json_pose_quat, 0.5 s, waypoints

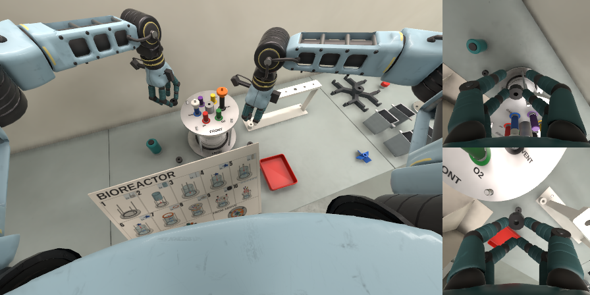R 447 -179 204, 0 1 -100, 78 -62 0, 21, tips 19 -18 130, 19 19 130, -19 7 127, -19 -5 127. L 573 102 210, 0 0 -100, 85 -53 0, 29, tips 19 23 131, 19 -23 131, -19 -19 131, -19 18 131. Base. Camera 119 -12 629, 47 -8 -88, -17 -99 0
{"right": {"position": [0.447, -0.179, 0.204], "rotation": [0.002, -0.900, -0.436, -0.002], "gripper": 0.021, "thumb": [0.019, -0.018, 0.130], "index": [0.019, 0.019, 0.130], "middle": [-0.019, 0.007, 0.127], "ring": [-0.019, -0.005, 0.127]}, "left": {"position": [0.573, 0.102, 0.210], "rotation": [0.001, 0.874, 0.485, 0.000], "gripper": 0.029, "thumb": [0.019, 0.023, 0.131], "index": [0.019, -0.023, 0.131], "middle": [-0.019, -0.019, 0.131], "ring": [-0.019, 0.018, 0.131]}, "base": [0.000, 0.000, 0.000]}

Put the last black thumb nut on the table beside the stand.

{"right": {"position": [0.454, -0.282, 0.094], "rotation": [-0.001, -0.875, -0.484, -0.003], "gripper": 0.006, "thumb": [0.019, -0.008, 0.127], "index": [0.019, 0.002, 0.124], "middle": [-0.019, 0.002, 0.126], "ring": [-0.019, -0.002, 0.125]}, "left": {"position": [0.569, 0.147, 0.083], "rotation": [0.000, 0.875, 0.485, -0.002], "gripper": 0.030, "thumb": [0.019, 0.023, 0.132], "middle": [-0.019, 0.005, 0.121], "ring": [-0.019, -0.005, 0.120]}}
